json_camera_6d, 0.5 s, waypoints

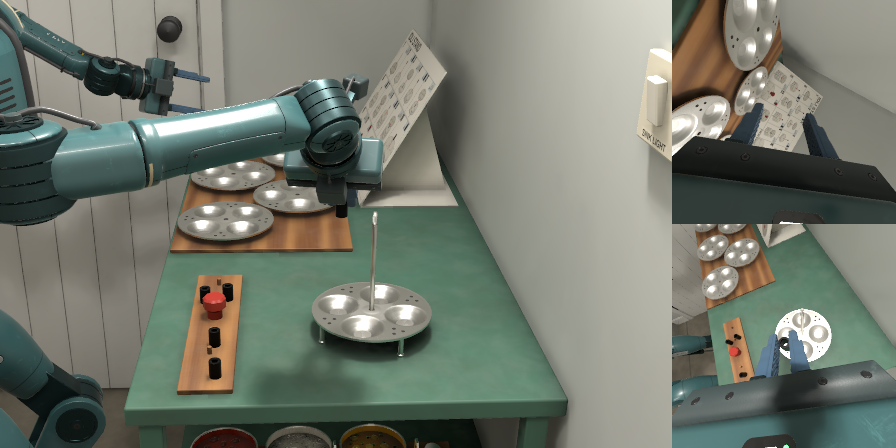R 7 -36 1086, 9 37 93, 99 6 -12, 14. L -283 -269 1803, 85 10 52, 16 -98 -8, 56. Base. Camera 628, 2 -92 -40
{"right": {"position": [0.007, -0.036, 1.086], "rotation": [0.100, -0.928, 0.358, 0.991, 0.061, -0.120], "gripper": 0.014}, "left": {"position": [-0.283, -0.269, 1.803], "rotation": [-0.508, -0.151, 0.848, 0.164, -0.983, -0.077], "gripper": 0.056}, "base": [0.000, 0.000, 0.000]}

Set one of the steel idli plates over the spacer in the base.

{"right": {"position": [0.011, -0.037, 1.092], "rotation": [0.100, -0.929, 0.357, 0.991, 0.061, -0.120], "gripper": 0.000}, "left": {"position": [-0.296, -0.212, 1.883], "rotation": [-0.699, -0.307, 0.646, 0.205, -0.951, -0.230], "gripper": 0.056}, "base": [0.000, 0.000, 0.000]}
